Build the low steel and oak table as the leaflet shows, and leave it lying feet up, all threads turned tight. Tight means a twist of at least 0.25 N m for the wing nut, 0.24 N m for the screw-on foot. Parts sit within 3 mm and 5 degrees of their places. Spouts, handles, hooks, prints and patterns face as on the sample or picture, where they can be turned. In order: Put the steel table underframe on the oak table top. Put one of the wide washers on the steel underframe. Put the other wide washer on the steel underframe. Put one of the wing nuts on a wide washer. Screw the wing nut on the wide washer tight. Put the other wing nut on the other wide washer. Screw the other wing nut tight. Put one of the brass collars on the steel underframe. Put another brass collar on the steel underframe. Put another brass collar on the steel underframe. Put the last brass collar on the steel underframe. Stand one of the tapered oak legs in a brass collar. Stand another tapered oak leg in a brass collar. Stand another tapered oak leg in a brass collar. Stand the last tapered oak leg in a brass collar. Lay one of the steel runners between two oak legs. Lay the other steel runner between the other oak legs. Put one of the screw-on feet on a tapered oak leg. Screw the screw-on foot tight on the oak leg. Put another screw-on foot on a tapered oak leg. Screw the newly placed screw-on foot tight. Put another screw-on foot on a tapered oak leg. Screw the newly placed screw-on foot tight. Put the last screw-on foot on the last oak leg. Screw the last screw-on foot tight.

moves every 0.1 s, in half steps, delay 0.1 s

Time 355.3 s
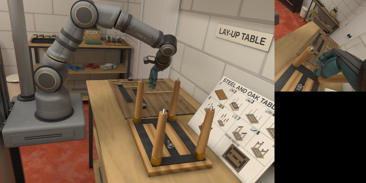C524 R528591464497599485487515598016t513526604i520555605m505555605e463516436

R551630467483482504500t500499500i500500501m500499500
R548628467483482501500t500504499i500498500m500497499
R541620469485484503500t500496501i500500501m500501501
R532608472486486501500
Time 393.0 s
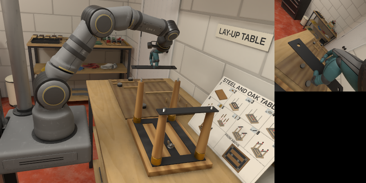C524 R529572485500600500476500597019t515516592i514559592m505538553e475518414

B502467498
B502482499
hold
Rt498519491i503481490
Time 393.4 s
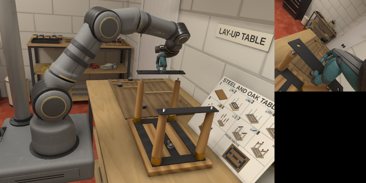C524 R534572472500600500476500597019t515516592i514559592m505538553e478518405

hold
hold
hold
R501500498497496500500
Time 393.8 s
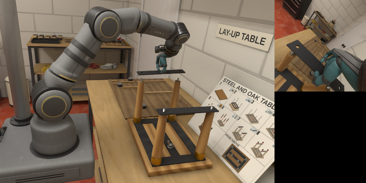C524 R533572474500600500476500597019t512517592i514559593m505538553e478518406

R500502500494492500500
R500504500492488501500
R501502498492488501500
R501502498
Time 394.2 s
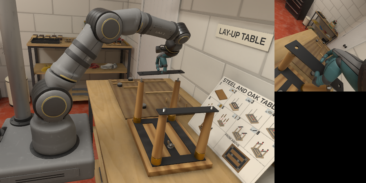C524 R533572474500600497472503596019t511517592i515559593m505538553e479519407

hold
hold
Rt503518491
hold
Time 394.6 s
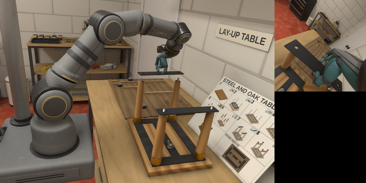C524 R533573474500600495469505595019t510517592i515559593m505538553e480520408

hold
hold
R500496497500506500500
R500496497501514498500
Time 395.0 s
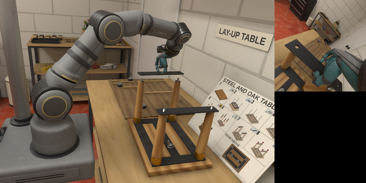C524 R533573474500600495469505595019t511517592i515559593m505538553e480520408

R497494497504520498500
R497494497504522498500t503519491
hold
R500496497501510498500
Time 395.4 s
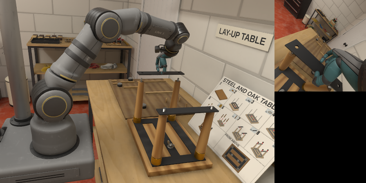C524 R533573474500600496479504598019t511517592i515559593m505538553e477517406

hold
hold
hold
hold
